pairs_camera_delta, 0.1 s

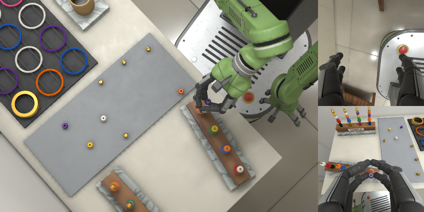R 114 -7 1223, -48 53 70, -65 -75 12, 0, tips 18 -7 146, 18 6 146, -18 13 147, -18 -13 147. L 435 9 1768, 18 24 95, -79 -54 29, 126, tips 18 74 147, 18 -74 147, -18 -74 147, -18 74 147. Base. Camera 2146, 0 -14 -99

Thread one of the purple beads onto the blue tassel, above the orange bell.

R: position x=+0 y=+0 z=+3 rotation rx=+0.1 ry=+0.1 rz=-0.1 thumb thumb_x=+0 thumb_y=+2 thumb_z=-1 index index_x=+0 index_y=-3 index_z=-1 middle middle_x=+0 middle_y=-6 middle_z=-2 ring ring_x=+0 ring_y=+6 ring_z=-2 | L: position x=+0 y=+0 z=+0 | base forward=+0 left=+0 turn_left=+0.0
